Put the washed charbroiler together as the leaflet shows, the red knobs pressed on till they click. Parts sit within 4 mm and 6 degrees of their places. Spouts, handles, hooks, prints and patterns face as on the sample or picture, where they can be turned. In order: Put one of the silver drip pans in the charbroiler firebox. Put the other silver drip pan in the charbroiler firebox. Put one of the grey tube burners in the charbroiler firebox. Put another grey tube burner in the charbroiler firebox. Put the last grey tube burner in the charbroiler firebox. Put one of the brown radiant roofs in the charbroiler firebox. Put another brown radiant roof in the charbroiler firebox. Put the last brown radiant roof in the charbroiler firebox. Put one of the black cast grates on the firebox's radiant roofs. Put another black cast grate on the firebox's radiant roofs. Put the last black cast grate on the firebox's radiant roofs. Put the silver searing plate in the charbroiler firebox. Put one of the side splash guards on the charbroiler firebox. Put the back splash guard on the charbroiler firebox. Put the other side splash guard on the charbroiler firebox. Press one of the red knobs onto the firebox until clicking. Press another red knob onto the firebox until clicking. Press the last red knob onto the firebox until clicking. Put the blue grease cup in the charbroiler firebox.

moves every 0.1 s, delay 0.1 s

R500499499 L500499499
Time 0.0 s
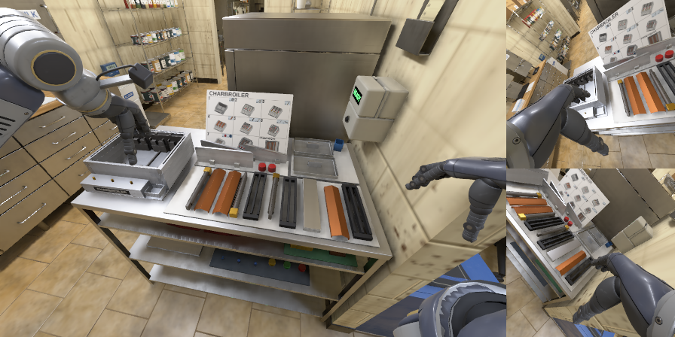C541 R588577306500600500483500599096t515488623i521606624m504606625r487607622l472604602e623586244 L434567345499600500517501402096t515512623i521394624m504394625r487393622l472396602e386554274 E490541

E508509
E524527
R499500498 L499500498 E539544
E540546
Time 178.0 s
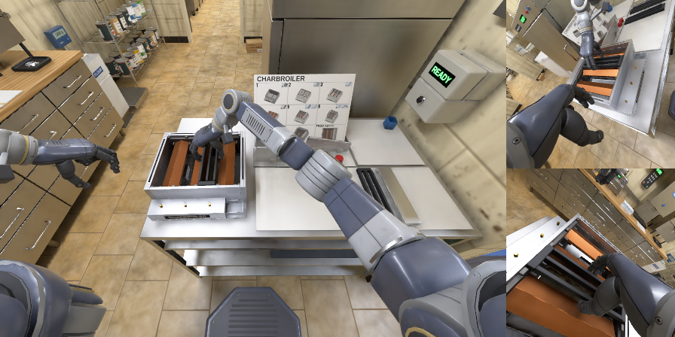C552 R462634363501600501400501496060t515509624i523584625m506584625r490541563l478539556e540591310 L401607323501600499435500424056t515489625i524418625m506418625r490460566l479461560e386604246 E500552

R501495498r500500502
Rr500500502l501500502
Rr500500502
R502499499l500500501
Rl500500501
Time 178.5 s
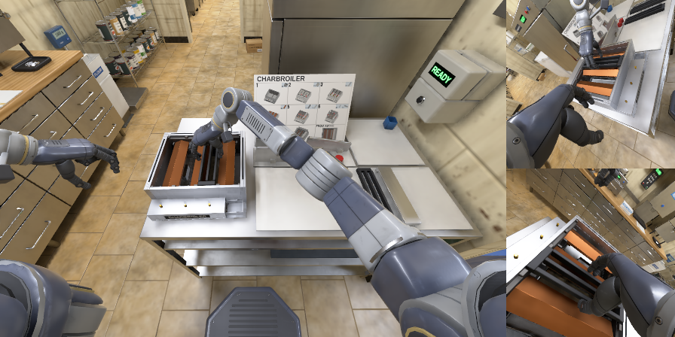C552 R462632363501600502400501496059t515510624i523584625m506584625r490541566l479539559e540590311 L401607323500600499435500424056t515489625i524418625m506418625r490460566l479461560e386604246 E500552

hold
hold
hold
R501500499
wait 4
R501499499e502492503
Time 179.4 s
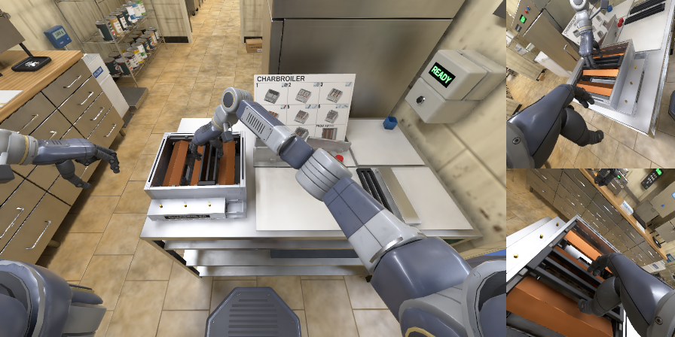C552 R462633363501600501400501496059t515510624i523584625m506584625r490541566l479539560e540590311 L401607322500600499435500424056t515489625i524418625m506418625r490460566l479461560e386604246 E500552

Re505488505
Re505488505
Re504490504
hold
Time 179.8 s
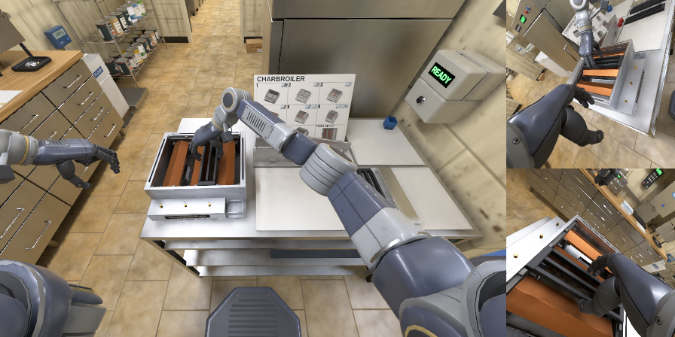C552 R462633363501600502400501496059t515510624i523584625m506584625r490541566l479539560e542587312 L401607323500600499435500424056t515489625i524418625m506418625r490460566l479461560e386604246 E500552

hold
R501498498t500499500m501500500
R501494498t500498500i501501500m501501500
R502489498
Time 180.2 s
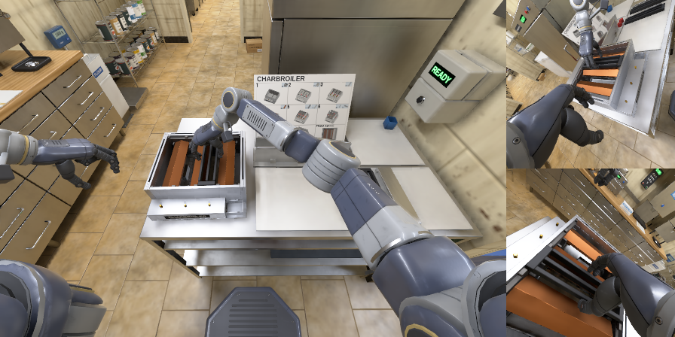C552 R462632363501600501400501496059t515510624i523584625m506584625r490541566l479539560e543585313 L401607322501600499435500424056t515489625i524418625m506418625r490460566l479461560e386604246 E500552

R504481498i500501500m500501500
R508478498
R519484496e519496503
R533492494e532503502
